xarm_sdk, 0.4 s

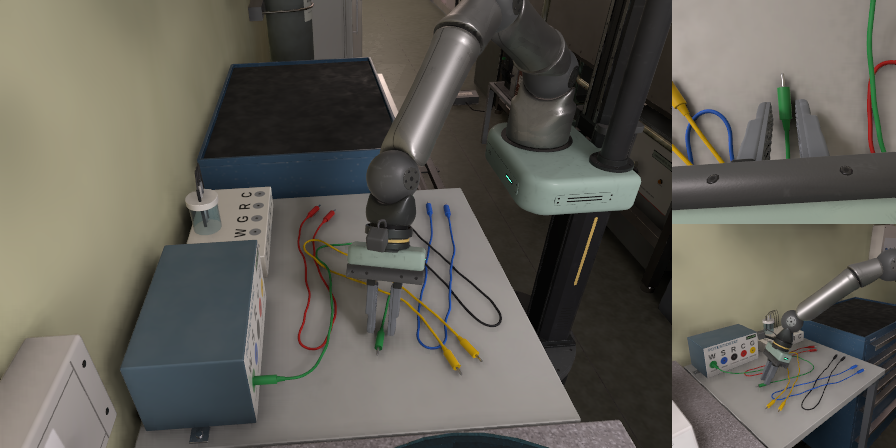R 502 564 27, 12 45 -89, 96 -27 0, 20. Camera 589 1093 587, -4 -82 -57, -100 7 -3
arm.set_servo_cartesian([502.2, 564.2, 27.1, -179.9, -27.7, 74.5])
arm.set_gripper_position(152)

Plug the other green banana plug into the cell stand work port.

arm.set_servo_cartesian([504.7, 570.1, 15.3, -180.0, -27.9, 74.5])
